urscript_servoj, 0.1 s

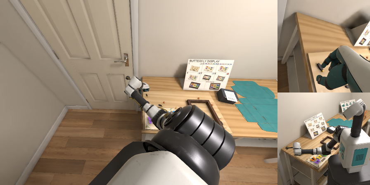R joints 14 23 80 -14 -92 83, 425 -501 83, -1 0 -100, 1 -100 0, 11, tips 15 28 125, 15 66 126, 6 43 74, -10 40 66, -21 39 59. Torso joints 439. Base. Head -46 49. Camera 47 -61 739, 46 -47 -75, -72 -70 0
servoj([0.2481, 0.4081, 1.3974, -0.2501, -1.5977, 1.4527])
rq_move(226)
set_thumb([0.015, 0.028, 0.125])
set_index([0.015, 0.066, 0.126])
set_middle([0.006, 0.043, 0.074])
set_ring([-0.010, 0.040, 0.066])
set_little([-0.021, 0.039, 0.059])
set_torso([0.439])
set_base([0.000, 0.000, 0.0000])
set_head([-0.7995, 0.8488])

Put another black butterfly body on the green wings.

servoj([0.2675, 0.4106, 1.3666, -0.2544, -1.6152, 1.4946])
rq_move(227)
set_thumb([0.015, 0.029, 0.125])
set_index([0.015, 0.065, 0.126])
set_base([0.000, 0.000, -0.0003])
